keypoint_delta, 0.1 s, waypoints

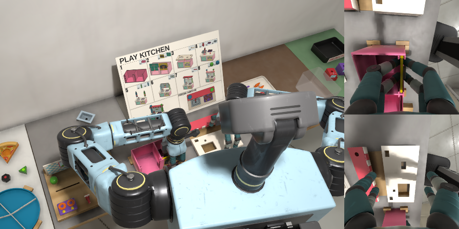R 265 1039 697, 0 100 0, 40 0 -92, 102, tips 19 -59 131, 19 59 131, -19 59 131, -19 -59 131. L 78 1061 605, -1 100 2, 44 2 -90, 0, tips 19 8 130, 19 -7 130, -19 -7 131, -19 7 130. Base. Camera 1109, 6 80 60, 100 -7 0

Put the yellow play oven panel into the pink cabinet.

R500500500498500505501500497t500500500i500500500m500500500r500500500 L500500501500500494496500502t500501500i500499500m500499500r500501500 B501500500
